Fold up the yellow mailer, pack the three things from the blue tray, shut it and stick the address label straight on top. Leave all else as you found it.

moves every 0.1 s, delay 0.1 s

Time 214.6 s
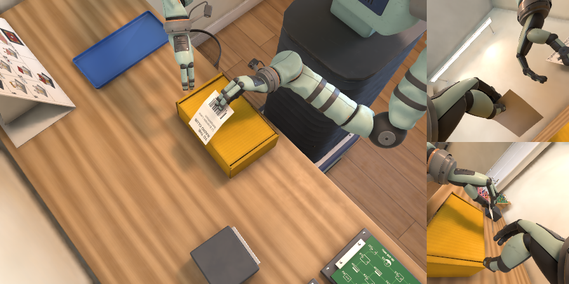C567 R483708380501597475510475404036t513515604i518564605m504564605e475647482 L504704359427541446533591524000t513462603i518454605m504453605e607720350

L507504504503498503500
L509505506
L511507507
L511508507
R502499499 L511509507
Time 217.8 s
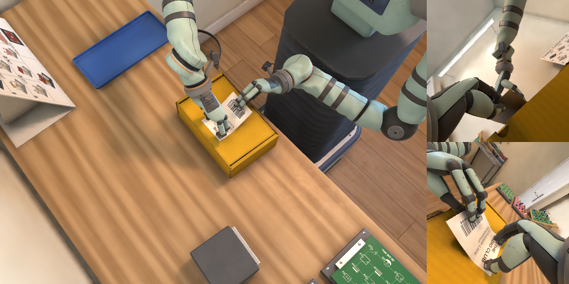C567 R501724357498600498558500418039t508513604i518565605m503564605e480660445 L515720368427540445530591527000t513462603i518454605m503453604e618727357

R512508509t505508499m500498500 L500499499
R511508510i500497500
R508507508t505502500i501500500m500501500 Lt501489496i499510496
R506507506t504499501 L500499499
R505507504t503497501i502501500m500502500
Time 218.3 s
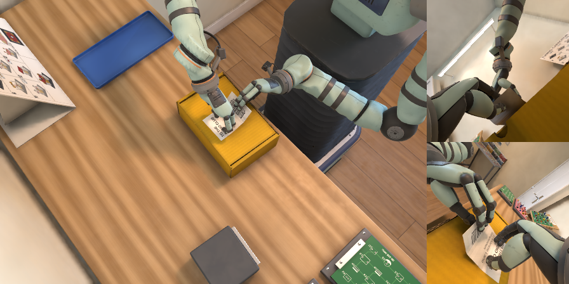C567 R504724359499600497557498418029t510520603i516561604m503562605e479659447 L515720368427541445530591527000t513462603i518454605m503453604e618727357

hold
Rt503497501i502502501
hold
Rt504497501 L501499500
hold
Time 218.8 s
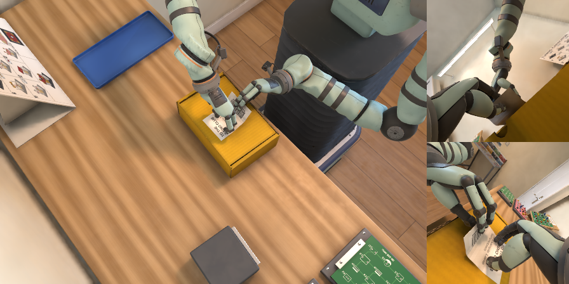C567 R505724359499600497557498418031t509519604i516561604m503563605e479659447 L516721368427541445530591527000t513462604i518454605m503453604e618727357

hold
hold
L501499500
hold
hold
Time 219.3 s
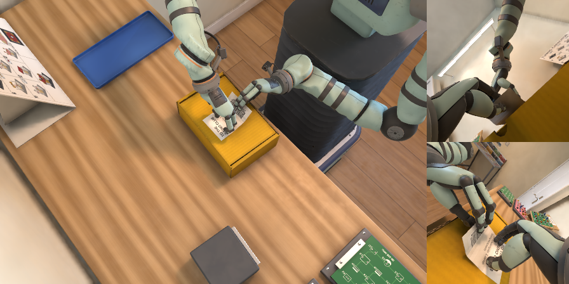C567 R505724359499600497557498418031t509519604i516561604m503563605e479659447 L516721368427541445530591527000t513462604i518454605m503453604e618727357

hold
Lm500504499
Lt500495498i499505498m500502499
Lt500501500i500499500m500500499
Rt504496501 Lm500499500
Lt500501500i500498500m500498500
Lt500501499i500498500m500497500
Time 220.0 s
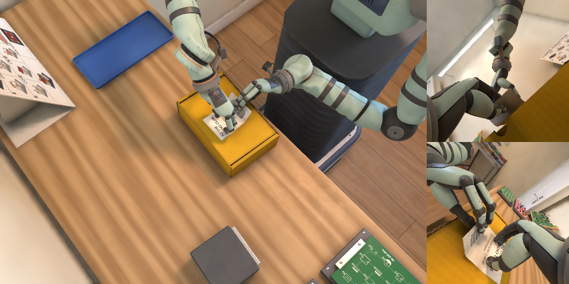C567 R505724359499600497557498418031t509519603i517561604m503563605e479659447 L516721368427540445530591527000t513465604i518453605m503452604e618727357

Lt500502499i500496500m500496500
Lt500508499i500494500m500493500
Lt499509499m500495501
Lt499509500m500498501
R501507503 Lt499507500m500500501
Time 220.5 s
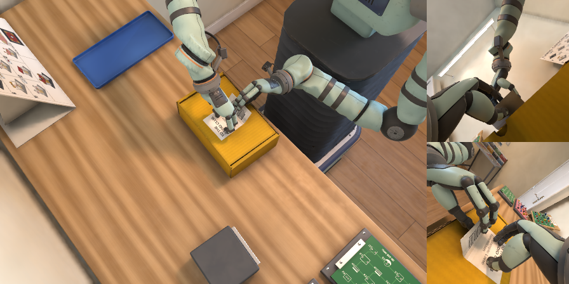C567 R505724359499600498558499418031t508519603i518562605m503563605e479659447 L516721368427540445530591527015t513474604i518447605m503446604e618727357

hold
hold
Lt499502501
hold
Lt499501501
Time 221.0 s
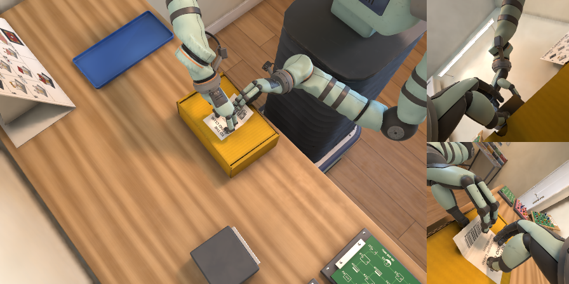C567 R505724360499600498558499418031t508519603i518562605m503563605e479659447 L516721368427540445530591527020t513478604i518446605m503446605e618727357

L500498500t499500501
L501496501
L503496502t500499500
L505496503t500498500
L507496505t500496499
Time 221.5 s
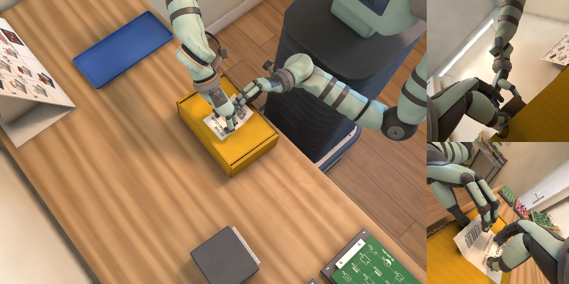C567 R505724360499600498558499418031t508519603i518562605m503563605e479659447 L516720368427541445530591527022t513481605i518446605m503446605e618727358

L508496506
L507497505
L506497505
L507497506t500499500
L509497506
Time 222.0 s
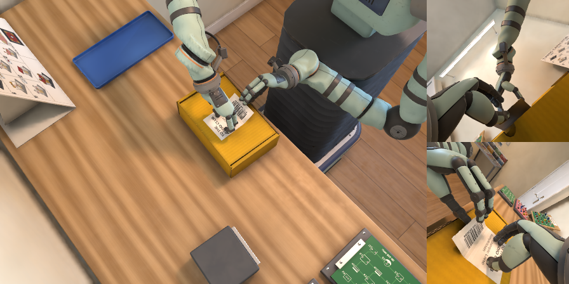C567 R505724360499600498558499418031t508519603i518562605m503563605e479659447 L520718371427540445530591527018t513476604i518446605m503446605e621728359

L507498505
hold
hold
hold
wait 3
L499499501
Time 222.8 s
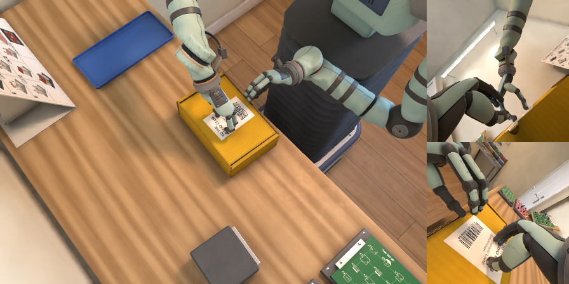C567 R505724360499600498558499418031t508519603i518562605m503563605e479659447 L522718373427540445530591527017t513476604i518446605m503446605e622728360

hold
L500499500
hold
L503498499
R501507503 L512494496
R502507504 L523489493e518497488
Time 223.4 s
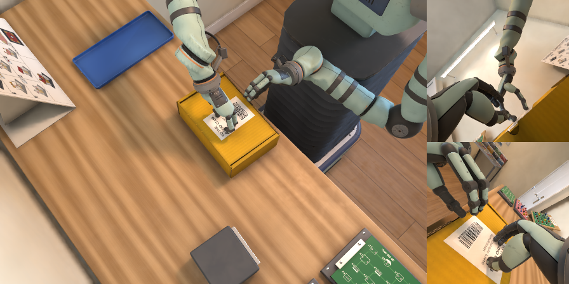C567 R505724360499600498558499418031t508519603i518562605m503563605e479659447 L523718373427540445530591527017t513476604i518446605m503446605e624728359

R504507505 L532484490e526494484
R507507507 L537482488e532493484
R511507510 L534484489e529492486
R514507513 L525487491
R515507513 L513492495
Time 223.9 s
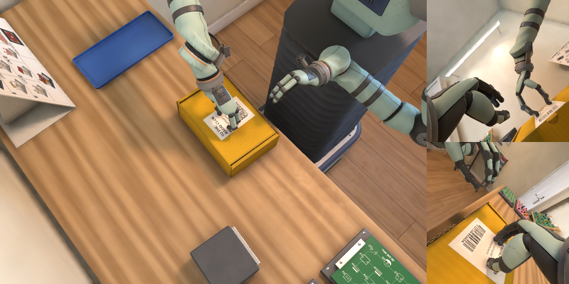C567 R509724362498600498557499418033t507517603i518562605m503563605e478658448 L540710367426541446530591527017t513476604i518446605m503446605e639724351

R514507513
R513506512
R512506511
R509506509
R506506507
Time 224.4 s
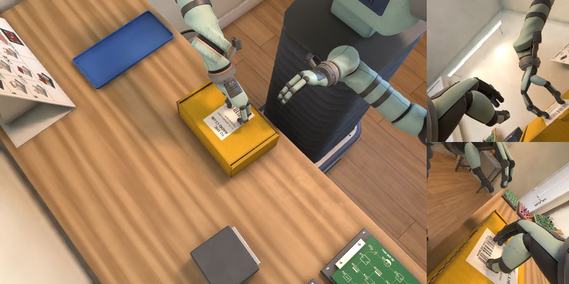C567 R515724367498600498558499418034t507516604i518562605m503563605e478655450 L542709366427540445530591527017t513476604i518446605m503446605e640724351

hold
hold
hold
hold
R501494502
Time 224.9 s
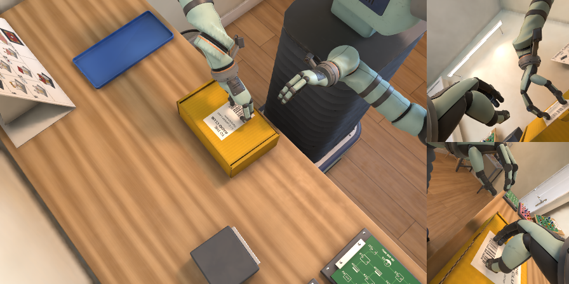C567 R516724368498600498558499418035t508516604i518563605m503563605e478655450 L542709366427540445530591527017t513476604i518446605m503446605e640724351

R500482503500501499500
R492471509498505499500t502499500i500501500
R484468518496509499500
R476472525494512499500
R471479529493514499500e496485545
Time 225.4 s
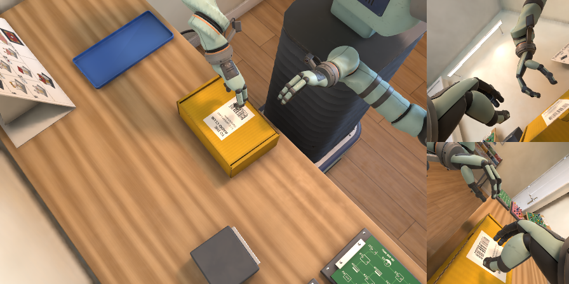C567 R509711374499600493547494412037t513514604i518564605m503563605e475647463 L542709366427540445530591527017t513476604i518446605m503446605e640724351

R469483530493515499500e499488547
R470484528493515499500e502490547
R475486523494513499500
R482489518496510500500
R491493510498505500500
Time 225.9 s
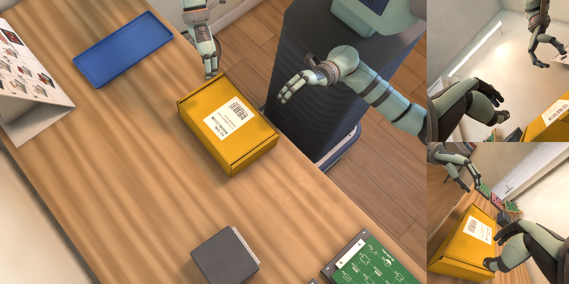C567 R494704388497598481523482404037t513514604i518564605m503563605e476642486 L542709366427540445530591527017t513476604i518446605m503446605e640724351

R498497503
hold
hold
R502498503t500497500i500503500m500504500 L504497499t500503500i500496500m500496500
R502496507t500492500i500509500m500509500 L507495497t500509500i500491500m500491500
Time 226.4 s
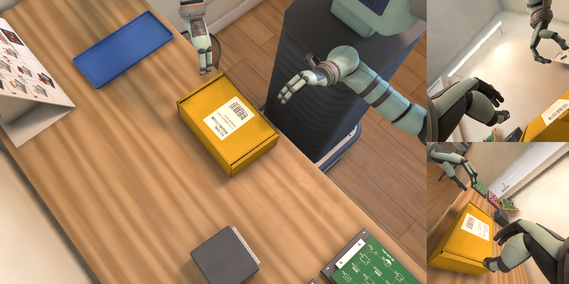C567 R493703389497598481522482404038t513514604i518564605m503564605e477641488 L542709366427540445530591527018t513476604i518446605m503445605e640724351

R502495509t500486500i500514500m500514500 L507494496t500514500i500486500m500486500
R502495509t500483500i500517500m500517500 L507494496t500518500i500483500m500484500
R502495509t500485500i500513500m500514500 L507494496t500517500i500483500m500483500
R502495510t500491500i500508500 L507494496
R502494512m500504500 L508494496t500507500
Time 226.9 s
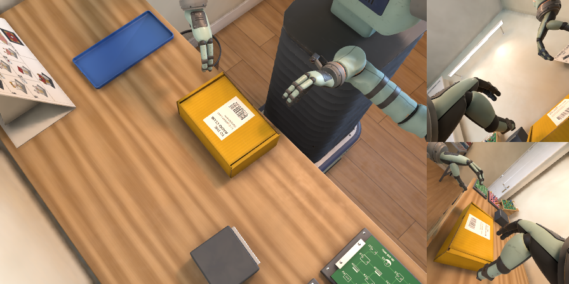C567 R493701394497598481522482404078t513494604i518584605m503584605e479639493 L546706363427541445530591527061t513497605i518423605m503424605e644722348

R503493513 L508494496i500498500
R503493513 L507494496
R502494512 L507494496
R502495510 L507494496
R502496508 L507494496
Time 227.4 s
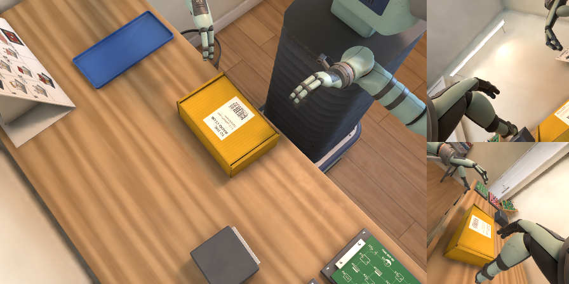C567 R494698401497598480522482404079t513493604i518585605m503585605e481637500 L549703361427540445530591527066t513500605i518421605m503422605e647720346

R501496507 L507495495e505495493
R501496507 L507495496
R502497505 L505496498
hold
hold
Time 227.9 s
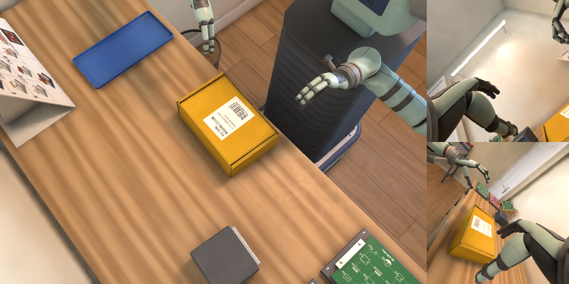C567 R494697404497598481522482404079t513493604i518585605m503585605e483637503 L552701359427540445530591527066t513500605i518421605m503422605e649718344

hold
R501498500
R501498500
hold
hold
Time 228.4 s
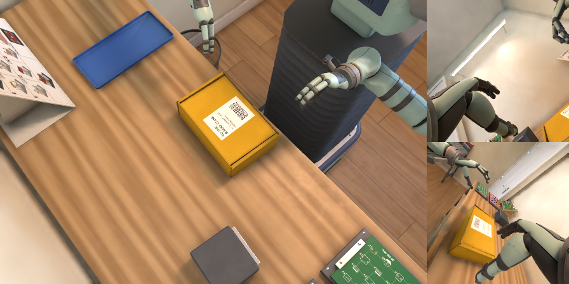C567 R494697403497598481522482404079t513493604i518585605m503585605e483637503 L552701359427540445530591527066t513500605i518421605m503422605e649718344

hold
hold
hold
hold
hold
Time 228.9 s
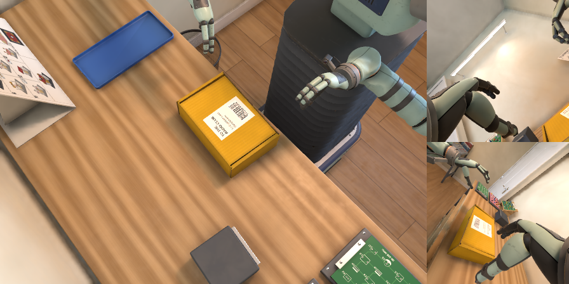C567 R494697403497598481522482404079t513493604i518585605m503585605e483637503 L552701359427540445530591527066t513500605i518421605m503422605e649718344

done
